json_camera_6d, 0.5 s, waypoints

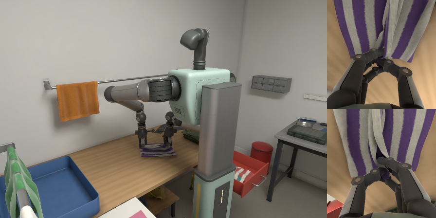R 36 276 1533, -7 94 32, -22 -33 92, 0, tips 0 0 140, 23 0 143, 0 15 148, -23 -6 141. L -156 280 1509, 3 94 35, 13 34 -93, 0, tips 0 2 141, 23 2 142, 0 -13 148, -23 6 140. Base. Camera 1550, 1 -95 -30
{"right": {"position": [0.036, 0.276, 1.533], "rotation": [-0.972, 0.009, -0.234, -0.223, -0.332, 0.917], "gripper": 0.000, "thumb": [0.000, 0.000, 0.140], "index": [0.023, 0.000, 0.143], "middle": [0.000, 0.015, 0.148], "ring": [-0.023, -0.006, 0.141]}, "left": {"position": [-0.156, 0.280, 1.509], "rotation": [0.992, -0.072, 0.108, 0.126, 0.340, -0.932], "gripper": 0.000, "thumb": [0.000, 0.002, 0.141], "index": [0.023, 0.002, 0.142], "middle": [0.000, -0.013, 0.148], "ring": [-0.023, 0.006, 0.140]}, "base": [0.000, 0.000, 0.000]}

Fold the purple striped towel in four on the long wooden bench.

{"right": {"position": [0.035, 0.296, 1.553], "rotation": [-0.974, 0.031, -0.223, -0.223, -0.290, 0.931], "gripper": 0.000, "thumb": [0.000, 0.016, 0.130], "index": [0.023, -0.006, 0.140], "middle": [0.000, -0.006, 0.139], "ring": [-0.023, -0.005, 0.140]}, "left": {"position": [-0.159, 0.301, 1.529], "rotation": [0.991, -0.067, 0.113, 0.128, 0.299, -0.946], "gripper": 0.000, "thumb": [0.000, -0.015, 0.129], "index": [0.023, 0.007, 0.139], "middle": [0.000, 0.009, 0.138], "ring": [-0.023, 0.006, 0.140]}, "base": [0.000, 0.000, 0.001]}
